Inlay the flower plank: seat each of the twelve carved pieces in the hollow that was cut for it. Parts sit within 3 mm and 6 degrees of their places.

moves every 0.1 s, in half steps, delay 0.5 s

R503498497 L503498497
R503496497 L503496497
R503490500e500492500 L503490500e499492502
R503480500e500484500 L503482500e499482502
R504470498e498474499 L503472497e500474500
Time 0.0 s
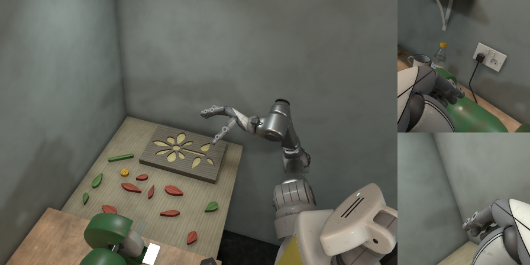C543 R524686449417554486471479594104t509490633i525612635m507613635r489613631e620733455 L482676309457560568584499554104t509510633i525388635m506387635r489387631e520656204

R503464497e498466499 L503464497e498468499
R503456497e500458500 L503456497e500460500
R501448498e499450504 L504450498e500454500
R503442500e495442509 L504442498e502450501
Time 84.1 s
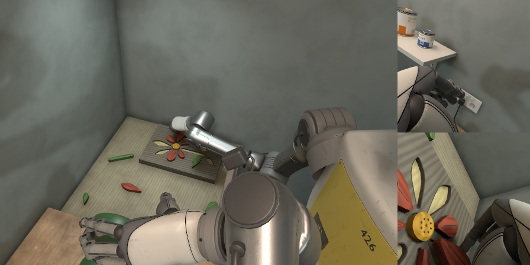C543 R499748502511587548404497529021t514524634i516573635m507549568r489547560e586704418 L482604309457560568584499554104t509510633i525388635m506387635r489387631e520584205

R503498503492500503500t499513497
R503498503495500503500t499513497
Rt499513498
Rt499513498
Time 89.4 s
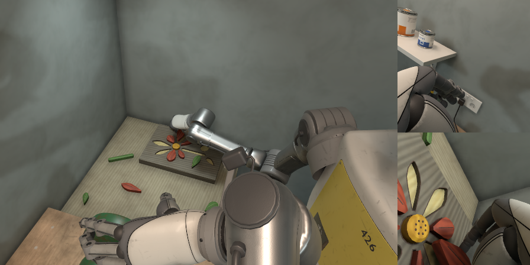C543 R499746502509588546404496527021t514524634i517573636m507549568r489547560e587703420 L482604309457560568584499554104t509510633i525388635m506387635r489387631e520584205

R501500498490500502500t498513497
R503500500489500504500t498513497
R503500503489500504500t498513497
R503500503490500502500t498513497
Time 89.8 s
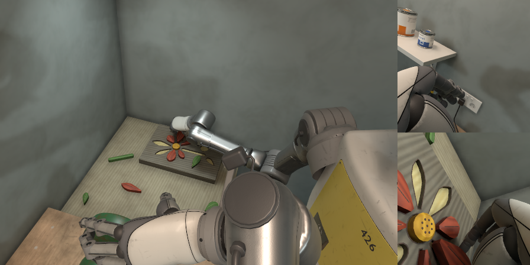C543 R499749502508589545404496527021t514524634i517572636m507549568r489547560e587703420 L482604309457560568584499554104t509510633i525388635m506387635r489387631e520584205

Rt498513497
R503498500499500502500t498513497
Rt498513497
Rt498513497
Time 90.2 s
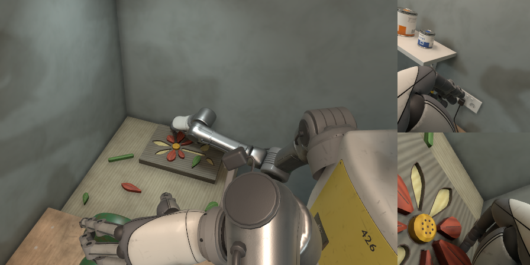C543 R499749501507592539404496527021t514524634i516572636m507549568r489547560e587702422 L482604309457560568584499554104t509510633i525388635m506387635r489387631e520584205

Rt498510498i501492498
R500498500499500502500t499503500i500497500
R500498500497500500500t500499500i500501500
hold
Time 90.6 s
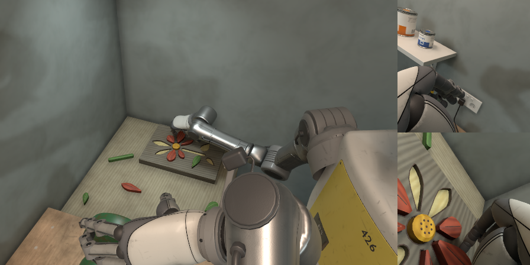C543 R499749502506593536404496527021t514523634i517572635m507549568r489547560e588701424 L482604309457560568584499554104t509510633i525388635m506387635r489387631e520584205

R503498500i500501500
Rt500500499i500501500
Rt500498500i500503500
Rt499493500i500509500m500499503r500499503
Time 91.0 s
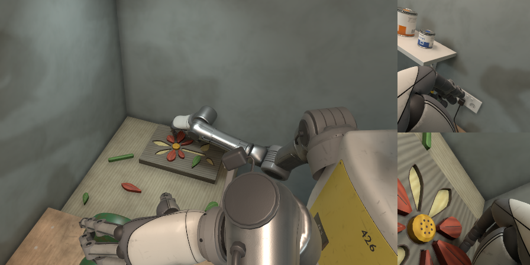C543 R499750502505594535404495527022t514522634i516573636m507549568r489547560e588701424 L482604309457560568584499554104t509510633i525388635m506387635r489387631e520584205

R501494498i500510500m500498507r500499506
R501484498t500497501i500507500m500498508r500499506
R503472497m500499508r500499506
R504460495500496500500t500502500r500498505
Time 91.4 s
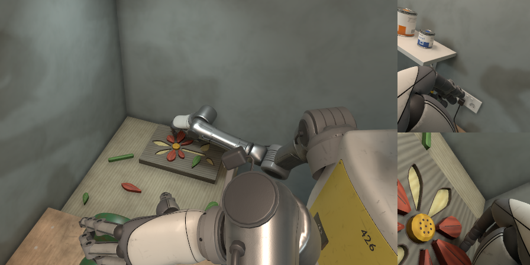C543 R499750502506594534404496527024t514521633i516574636m507549568r489547560e588701424 L482604309457560567584499554104t509510633i525388635m506387635r489387631e520584205

R506452490500492500500m499500503
R512454476500482500500r500499502e534490513
R521464460500468500500m500500501
R530478441500454500500
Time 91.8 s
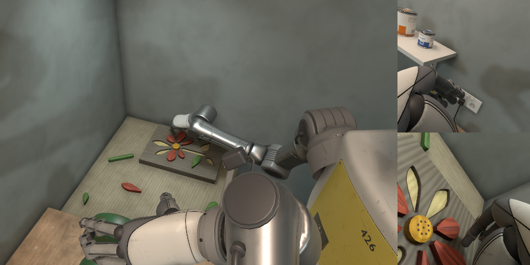C543 R499749502506594534404496527034t513515634i516584636m507547574r489546566e588700425 L482604309457560568584499554104t509510633i525388635m506387635r489387631e520584204

R537492426500442500500
R541498422500436500500
R542500420499434502500
R541500419497434500500e570432544
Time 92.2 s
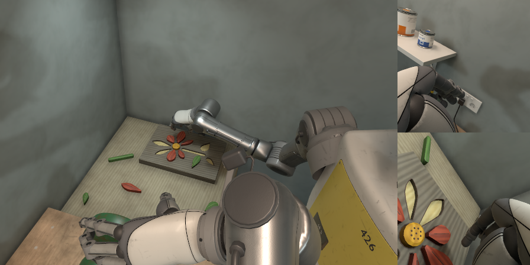C543 R500740499504594535402496521032t513517634i516584636m506547579r489544571e592699427 L482604309457560568584499554104t509510633i525388635m506387635r489387631e520584204

R539500420497434500500e554432544
R538498419497432500500e540432545
R539498420497432500500
R539498420499434502500
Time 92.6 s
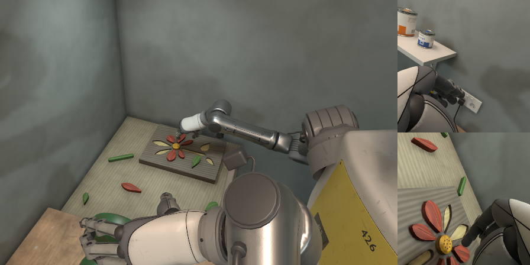C543 R507738484489593535403497478032t513517634i516584636m507547580r489543571e611691433 L482604309457560568584499554104t509510633i525388635m506387635r489387631e520584204

R539500420499434502500
R539500420498432499500
R538498422498432499500
R535498422498434499500
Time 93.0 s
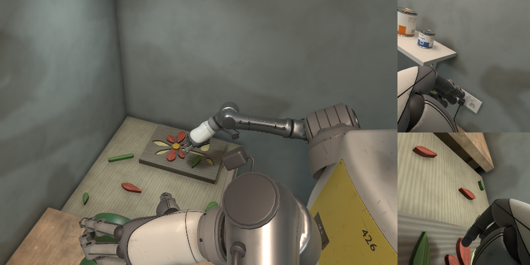C543 R513738469476593527420497440032t513517634i516584636m507547580r489543571e624678441 L482604309457560568584499554104t509510633i525388635m506387635r489387631e520584204

R535498422498434499500
R535504422498432499500
R535510422499432502500
R535518422497434500500
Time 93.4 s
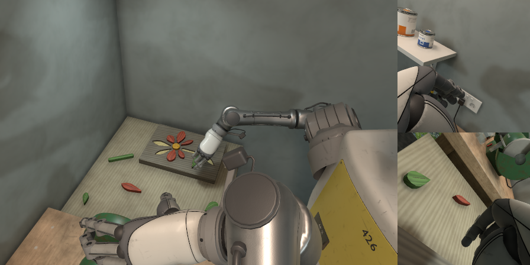C543 R521738450465593512461497408032t513517634i516584636m507547580r489543571e627668447 L482604309457560568584499554104t509510633i525388635m506387635r489387631e520584204

R533522425498438499500
R527526438500446500500
R520526452500458500500
R515520468498474499500
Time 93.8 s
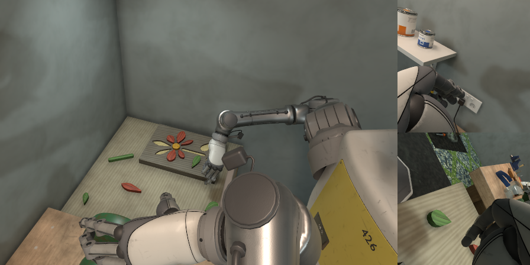C543 R528739434463593495508497400032t513517634i516584636m507547580r489543571e623664452 L482604309457560567584499554104t509510633i525388635m506387635r489387631e520584204

R509514484500486500500
R505506494
hold
R501498498
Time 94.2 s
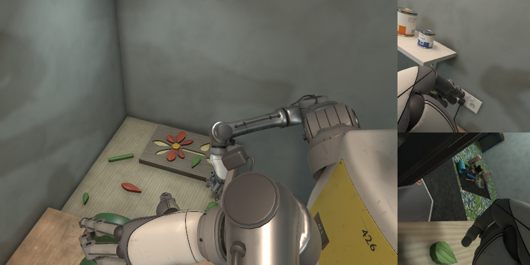C543 R534743420467593481544497410032t513517634i516584636m507547580r489543571e616664455 L482604309457560567584499554104t509510633i525388635m506387635r489387631e520584204

hold
R501500498t500501500i500498500
R502512494t501504500i500494500
R503526490
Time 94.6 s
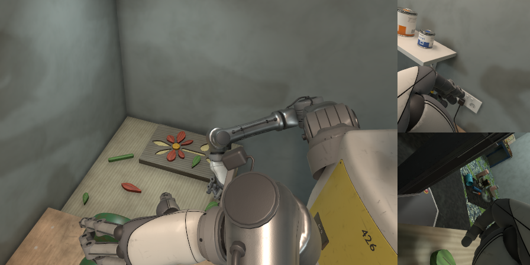C543 R536746416470593477555497417032t513517634i516584636m507547580r489543571e613666455 L482604309457560567584499554104t509510633i525388635m506387635r489387631e520584205

R503534487t501504500i500494499
R505536488t501503500i500494499
R502526491t501503500i500495500
R501516496t501503500
R501506498t501503500i500497500
Rt501504500i500495500
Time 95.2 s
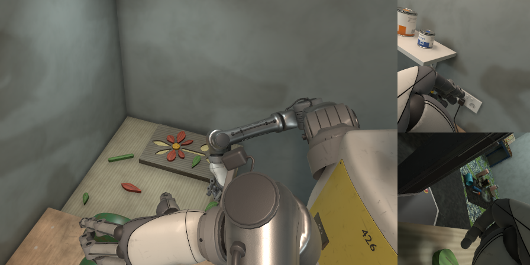C543 R536749415470593477555497417027t514520634i516580636m507547580r489543571e612668454 L482604309457560568584499554104t509510633i525388635m506387635r489387631e520584204

Rt500500501i500498500
Rt500503499i500496499
Rt501508498i501492498m500500497r500500497
R501496498t501512497i501490497
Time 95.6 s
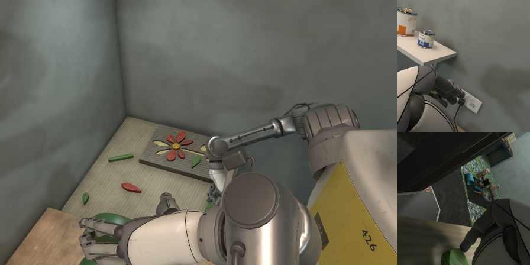C543 R536755414470593477555497417021t514524634i517574635m507547580r489543571e611671452 L482604309457560567584499554104t509510633i525388635m506387635r489387631e520584205

R501484498t500511498m500500496r500500497
R503466500t500511498i501489497m500500497r500500497e506490505
R503446500500502500500t500511498m500500497r500500497
R502432501500504500500t500511498m500500497r500500497
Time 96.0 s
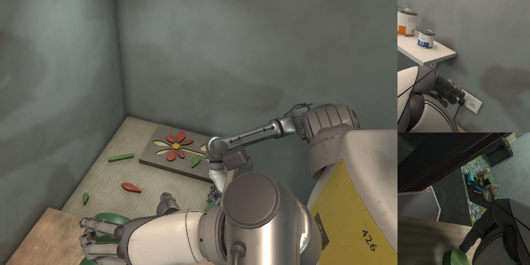C543 R536756414470593477555497417019t514524634i517573636m507547580r489543571e611672451 L482604309457560568584499554104t509510633i525388635m506387635r489387631e520584205

R501430511500514500500t501512498m500500497r500501497
R500440521498526499500t501512498m500500497r500501497
R498462536500544497500t501511498m500500497r500501497
R496482547500556497500t500511498m500500497
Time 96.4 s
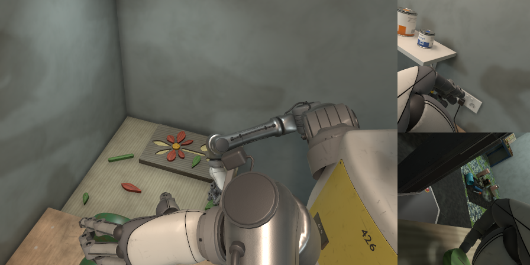C543 R536751414470593477555497416018t514525634i516572635m507547575r489544567e612670452 L481604309457560568584499554104t509510633i525388635m506387635r489387631e520584205

R497494553501566498500t500511498m500501497r500501498
R496498557501570498500t500511498
R494500559500570497500t500512498m500501499r499502499
R494500559500570497500t500512498e548520457
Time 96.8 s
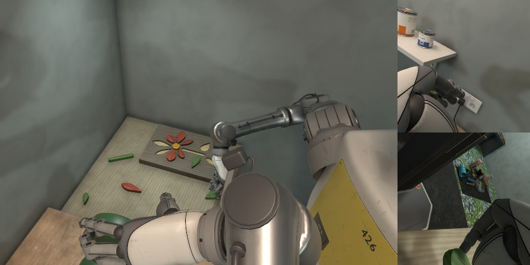C543 R535738417468593481543497410017t514526634i516572635m507547571r489545563e617663455 L482604309457560568584499554104t509510633i525388635m506387635r489387631e520584204

R492498559501572498500t500512498
R492498559501572498500t500511498
R492498559500572497500t500511497
R493498560500572497500t500512497
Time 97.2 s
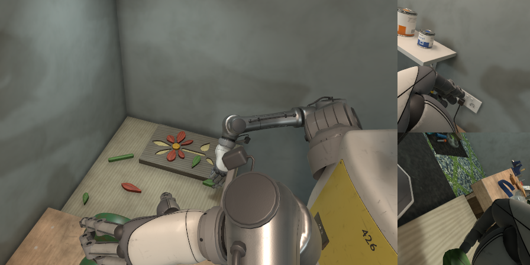C543 R534737429466594497498496400018t514525634i516572635m507548568r489546560e629662450 L482604309457560568584499554104t509510633i525388635m506387635r489387631e520584204

R493498560500572500500t500512497e514556435
R490498560500572500500t500511498e500570426
R490500560498572499500t500511498e483578425
R490498560498572499500t500511498e469580426
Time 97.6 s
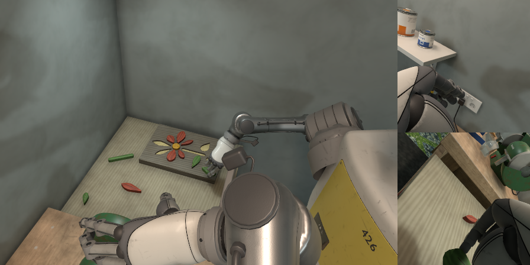C543 R532737443471595513449497414018t514526634i516572635m507548568r488547560e638666441 L482604309457560568584499554104t509510633i525388635m506387635r489387631e520585204

R490500560500570500500t500512498e453582426
R490500560500572500500t500512498
R490502560498572499500t500512498
R489506562498572499500t499512497
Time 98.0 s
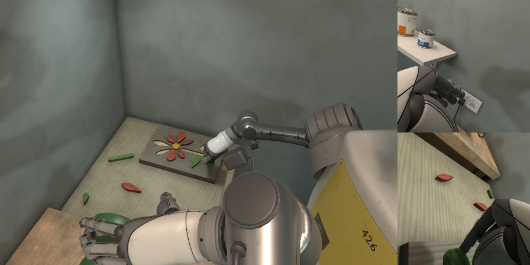C543 R531737456483596523413497450018t514526634i516572635m507548568r488547560e641676430 L482604309457560567584499554104t509510633i525388635m506387635r489387631e520585205

R489512562500570500500t499512497
R492518559500568500500t499512497
R492520549501558498500t499511498
R493520539501546498500t499511498e440520493
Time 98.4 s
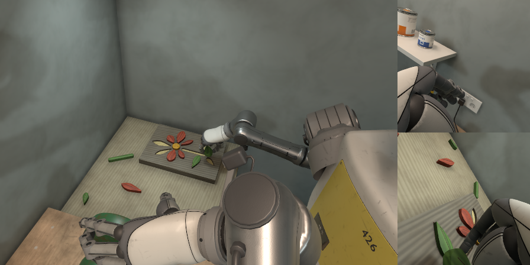C543 R529737469496596526400496498018t514526634i516572635m507548568r488547560e632692416 L482604309457560567584499554104t509510633i525388635m506387635r489387631e520585205

R496514523501528498500t499511498e470506504
R501508511501514498500t499512497e485502503
Rt499512497
R501500498t499512497
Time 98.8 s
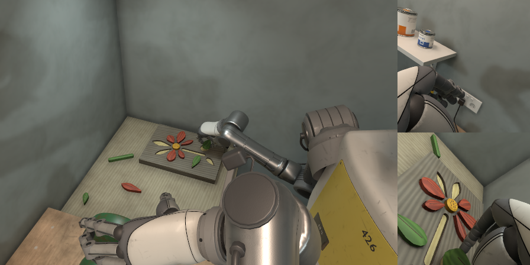C543 R528740482508597523411497546018t514526634i516572635m507548568r488547560e614704406 L481604309457560567584499554104t509510633i525388635m506387635r489387631e520584205

R500498497502500501500t499511498
Rt499511498
R501498498t499512498
Rt499512497
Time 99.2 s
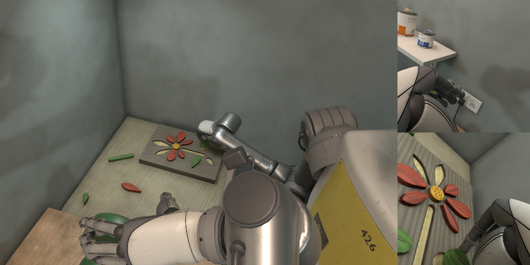C543 R527744487513597521421498561018t514526634i516572635m507548568r488547560e606706405 L482604309457560567584499554104t509510633i525388635m506387635r489387631e520584205

R502506501498500499500t499512497
R499514502t498512497
R499516502498500499500t498512498
R500512500t498512498
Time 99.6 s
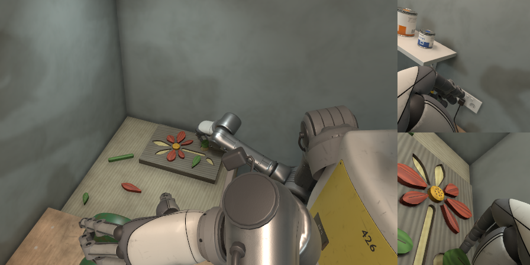C543 R527744486513597521421497561018t514525634i516572635m507548568r488547560e606707405 L482604309457560568584499554104t509510633i525388635m506387635r489387631e520584205

R501508498501500498500t498512498
R504508498t498512497
R504506498505500497500t498512497
R501504498507500495500t498512497
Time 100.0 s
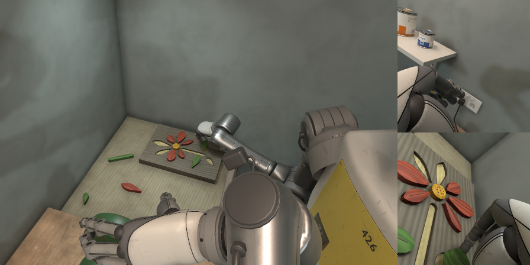C543 R526746487513597520421498561018t514526634i516572635m507548568r488547560e605707405 L482604309457560568584499554104t509510633i525388635m506387635r489387631e520584205

R500504497510500495500t498512497e497502497
R500504497511500494500t498512497
R501504496511500494500t498512497i502490498e505498504
R501504496509500492500t498512497
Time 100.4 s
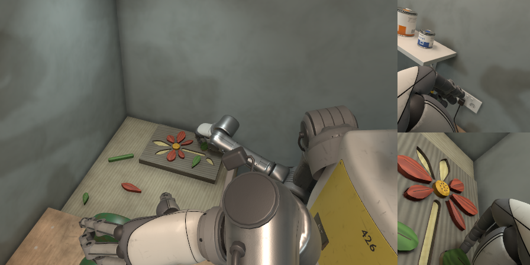C543 R527748487514597521421499561018t514526634i516572635m507548568r488547560e605707405 L482604309457560568584499554104t509510633i525388635m506387635r489387631e520584205

R501500498t498512498
Rt497511497
R501498498t497511497
Rt497511497
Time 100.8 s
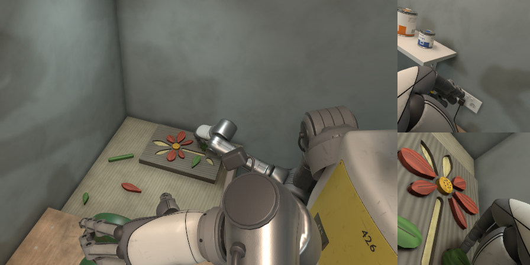C543 R526749487519594527421498561018t514526634i516572635m507548568r488547560e604707404 L482604309457560568584499554104t509510633i525388635m506387635r489387631e520584205

Rt498508498i501492498
Rt499503500i500497500
R501498498503500500500t500499500i500501500
hold
